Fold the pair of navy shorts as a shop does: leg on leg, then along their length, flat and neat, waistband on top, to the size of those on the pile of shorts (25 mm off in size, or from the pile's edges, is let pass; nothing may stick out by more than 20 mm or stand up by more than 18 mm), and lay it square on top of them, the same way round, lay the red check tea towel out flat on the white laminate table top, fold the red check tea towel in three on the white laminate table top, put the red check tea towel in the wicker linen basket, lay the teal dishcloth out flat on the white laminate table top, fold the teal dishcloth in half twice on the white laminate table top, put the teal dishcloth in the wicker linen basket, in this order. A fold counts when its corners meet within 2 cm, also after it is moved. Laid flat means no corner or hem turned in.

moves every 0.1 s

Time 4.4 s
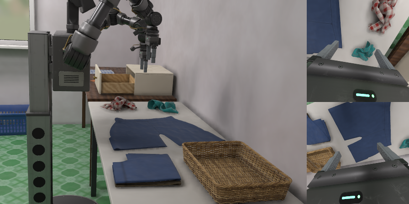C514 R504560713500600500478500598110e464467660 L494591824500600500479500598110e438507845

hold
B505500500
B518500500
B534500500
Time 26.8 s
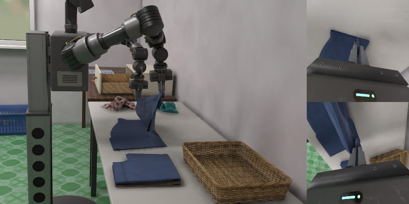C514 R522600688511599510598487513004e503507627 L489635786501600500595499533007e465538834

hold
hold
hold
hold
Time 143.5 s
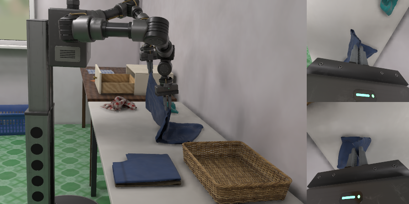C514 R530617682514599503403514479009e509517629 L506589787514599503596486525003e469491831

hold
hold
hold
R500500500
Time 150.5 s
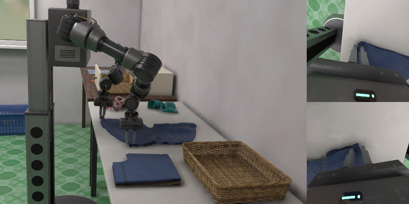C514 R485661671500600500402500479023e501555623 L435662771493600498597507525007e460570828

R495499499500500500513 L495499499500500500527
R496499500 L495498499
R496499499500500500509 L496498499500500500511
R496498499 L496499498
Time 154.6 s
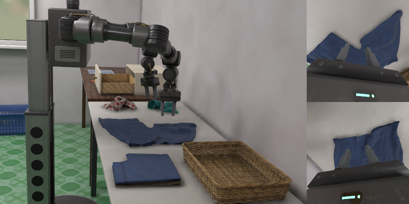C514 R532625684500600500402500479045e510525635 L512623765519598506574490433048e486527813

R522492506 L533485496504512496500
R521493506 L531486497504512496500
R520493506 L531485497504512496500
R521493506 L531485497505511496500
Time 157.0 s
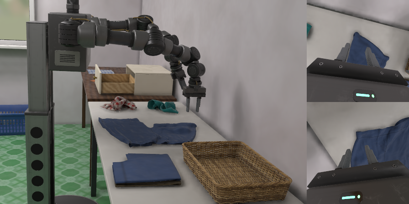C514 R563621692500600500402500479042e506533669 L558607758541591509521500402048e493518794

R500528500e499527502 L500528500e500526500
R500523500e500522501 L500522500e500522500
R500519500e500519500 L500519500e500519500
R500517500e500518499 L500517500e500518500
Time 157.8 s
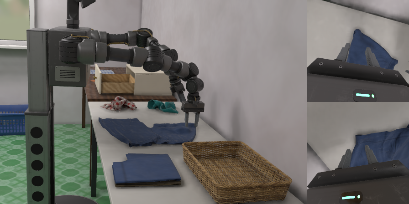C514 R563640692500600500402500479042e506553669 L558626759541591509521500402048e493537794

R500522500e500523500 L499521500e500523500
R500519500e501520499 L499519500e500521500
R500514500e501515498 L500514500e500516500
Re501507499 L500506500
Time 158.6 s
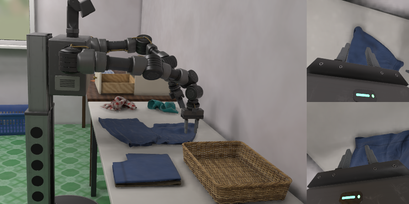C514 R563649692500600500402500479042e506561669 L558635758541591509521500402048e493546794

R500506500500501500500
R499512499500502500500 L500501500
R498518499500503500500
R499521499500504500500
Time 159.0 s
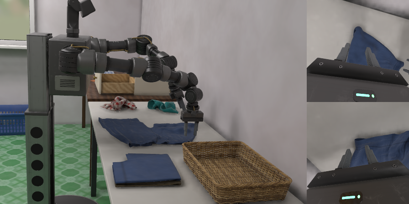C514 R563653692500600500402500481042e506565670 L558635759541591509521500402048e493546794

R500524499
R500524499499501501500 L500500500
R500519501
R499513501500500501495
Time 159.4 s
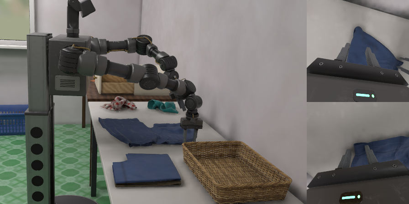C514 R562664691498600499401498484042e503575675 L558636758541591509521500402048e493546794

R499506499
R498503499500500500494
R497503500
R497503500500500501500
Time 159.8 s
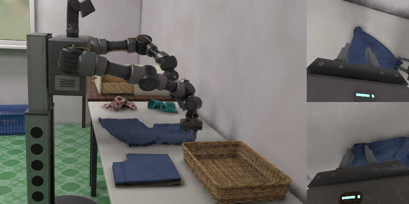C514 R562664691498600500401498484038e502576675 L558635758541591509521500402048e493546794

R497503500500500501494
R497503499
R497503499500500500494
R496503499
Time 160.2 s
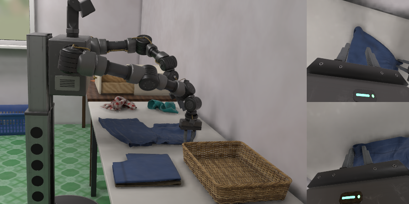C514 R561664691497600500401497484024e503575675 L558635759541591509521500402048e493546794

R497503499500500500494
R497503499
R497503499500500500494
R496503499
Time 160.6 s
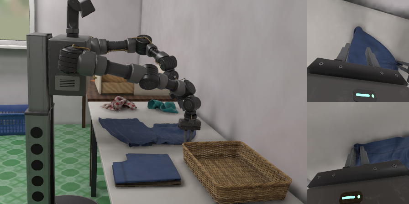C514 R560664691497600500401497484014e504574673 L558635759541591509521500402048e493546794

R496503499500499500495
R496503499
R498503499500500500497
hold
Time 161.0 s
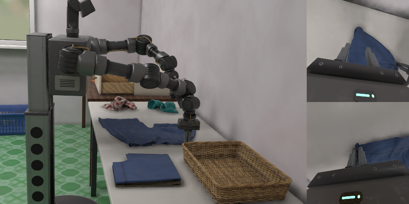C514 R559664691497600500401497483005e505573670 L558635759541591509521500402048e493546794

hold
hold
R497501500499500500497
R495498501
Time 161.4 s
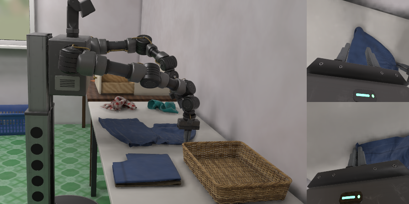C514 R558664691497600499401497483003e505572670 L558635759541591509521500402048e493546794

R493494501500500500500
R492490502501500499500
R491486503
R490484504500500499504
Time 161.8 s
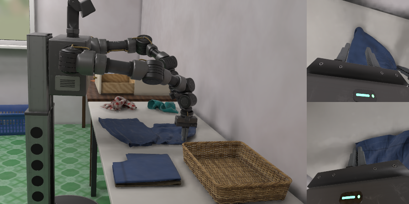C514 R555660692498600500401498484003e508567662 L558636758541591509521500402048e493547794

R489483504500499499500
R487483505501498499500
R487482505501497499500
R485483505500495500500
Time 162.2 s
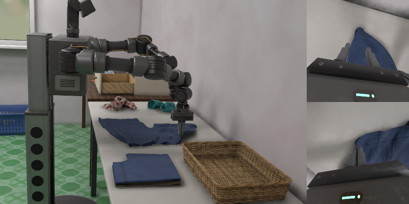C514 R549652694501600500402501480003e509560654 L558636758541591509521500402048e493546794

R484483505500494500500
R483483506500494500500
R483482506500493501500
R483483506500493501500
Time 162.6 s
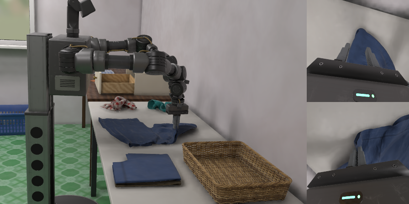C514 R542645697500600500404500471003e510554651 L558636759541591509521500402048e493546794

R483483506500494500500e499482498
R483484506500494500500e499482498
R483485507500494500500e499485498
R483486506500494501500
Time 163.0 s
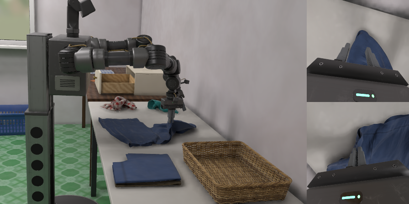C514 R535638700501600500407501462003e510547649 L558635759541591509521500402048e493546794

R484487506500495501500
R486488506500496500500
R487490505500496500500
R488492504500496501500e498488502
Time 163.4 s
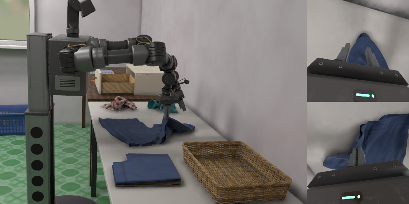C514 R529634702500600500410500457003e509543649 L558636759541591509521500402048e493546794

R490493503500497501500e498488502
R493494503500498500500e498489502
R495497502500498500500e499495502
Re499496502
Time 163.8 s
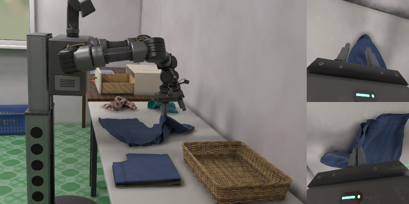C514 R527632703500600500411500454003e508539650 L558635758541591509521500402048e493546794

hold
hold
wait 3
R498501501501501499500 L501499495500501500500
R496501503502502498500 L503498489500502501500
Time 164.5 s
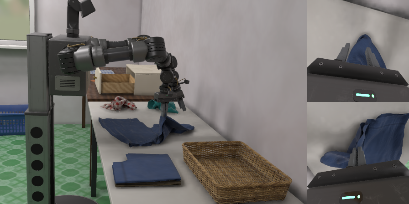C514 R527632703501600500411501454003e508539650 L558635758541591509521500402048e493547793

R494501504503502497500 L505498484500503501500
R493502505504502496500 L505498481500504501500
R492503506505502496500 L505498477500505502500
R492503507506503495500 L506498476500505502500
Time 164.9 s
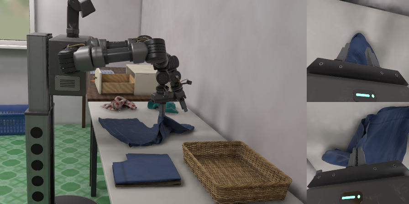C514 R524633705506600505410508457003e509540647 L560635750540592506515500401048e494547786

R491503507506504495500 L506499474499505502500
R489504507506504494500 L506499474499506501500
R488504508507504494500 L506499474500507501500
R488505508507504494500 L505500475500506502500
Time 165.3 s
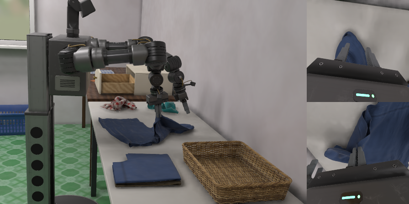C514 R519635709515598514409519464003e509543643 L563634739538593502506500400048e495548777

R489505506507503494500 L502504475500505502500
R489506506507502494500 L499507475500505502500
R489507506507502494500 L495511477500505502500
R489507506507502494500 L492515478500504502500
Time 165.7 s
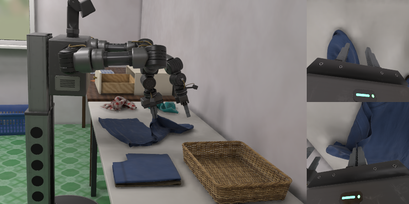C514 R515637711525594523410531470003e510547641 L562637728535594500499500400048e495551767

R489507506507501494500 L490517479500504502500
R491507505506501494500 L489517481500504502500
R492507503505501495500 L489517484500503502500
R492506503505501496500 L490516487500503501500
